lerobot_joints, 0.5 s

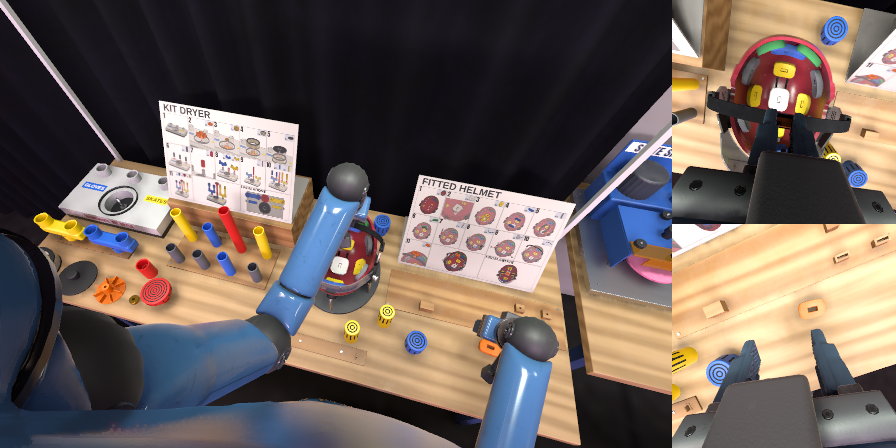R joints 12 -16 118 0 -82 0, 406 -282 184, 34 -7 -94, -20 -98 0, 56. L joints -16 16 104 -8 -104 13, 561 108 298, 30 5 -95, 0 -100 -6, 17. Torso joints 837. Base. Head 14 56. Camera 99 18 971, 54 14 -83, 25 -97 0
{"right_j1.pos": 11.6, "right_j2.pos": -15.8, "right_j3.pos": 118.2, "right_j4.pos": 0.2, "right_j5.pos": -82.0, "right_j6.pos": -0.3, "right_grip.pos": 60, "left_j1.pos": -16.1, "left_j2.pos": 16.2, "left_j3.pos": 104.0, "left_j4.pos": -8.1, "left_j5.pos": -103.9, "left_j6.pos": 12.8, "left_grip.pos": 18, "t1.pos": 836.6, "forward.pos": 0.0, "left.pos": 0.0, "turn_left.pos": 0.0, "pan.pos": 14.3, "tilt.pos": 55.9}

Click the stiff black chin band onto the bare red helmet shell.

{"right_j1.pos": 11.5, "right_j2.pos": -15.6, "right_j3.pos": 117.9, "right_j4.pos": 0.1, "right_j5.pos": -82.1, "right_j6.pos": -0.2, "right_grip.pos": 60, "left_j1.pos": -16.4, "left_j2.pos": 15.7, "left_j3.pos": 102.2, "left_j4.pos": -8.7, "left_j5.pos": -101.5, "left_j6.pos": 13.1, "left_grip.pos": 0, "t1.pos": 836.4, "forward.pos": 0.1, "left.pos": 0.0, "turn_left.pos": 0.0, "pan.pos": 14.3, "tilt.pos": 55.9}
